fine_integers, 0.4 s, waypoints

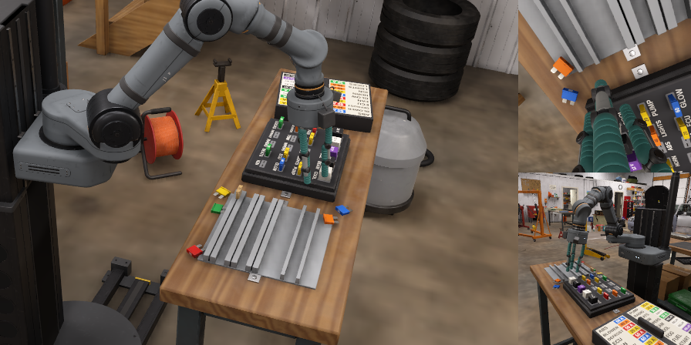R 605 26 84, 18 -2 -98, -98 -10 -18, 40. Base. Camera 499 -1274 927, -1 83 -55, 99 8 11
60521,2584,8439,-22475,20299,-2323,4040,0,0,0

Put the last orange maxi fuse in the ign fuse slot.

62763,-1991,6636,-14599,27183,-660,4044,4,4,-7
